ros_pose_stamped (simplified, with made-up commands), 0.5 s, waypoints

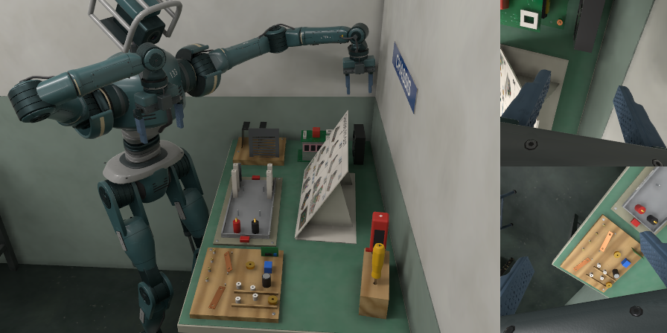R 325 -137 399, 0 0 -100, 0 100 0, 110. L 417 659 293, 7 5 -100, 78 62 8, 66. Base. Camera 1377 -789 995, -63 58 -51, 70 72 -4
right_pose: {position: {x: 0.3249, y: -0.1370, z: 0.3989}, orientation: {x: 0.000, y: 1.000, z: 0.001, w: 0.000}}
right_gripper: {position: 0.1100}
left_pose: {position: {x: 0.4173, y: 0.6591, z: 0.2929}, orientation: {x: 0.432, y: 0.901, z: 0.035, w: 0.021}}
left_gripper: {position: 0.0658}
base: {forward: 0.0000, left: 0.0000, turn_left: 0.000}

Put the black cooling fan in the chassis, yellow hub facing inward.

right_pose: {position: {x: 0.3249, y: -0.1368, z: 0.3988}, orientation: {x: 0.000, y: 1.000, z: 0.001, w: 0.000}}
left_pose: {position: {x: 0.4110, y: 0.6816, z: 0.2712}, orientation: {x: 0.433, y: 0.900, z: 0.037, w: 0.021}}
base: {forward: -0.0002, left: -0.0001, turn_left: 0.000}
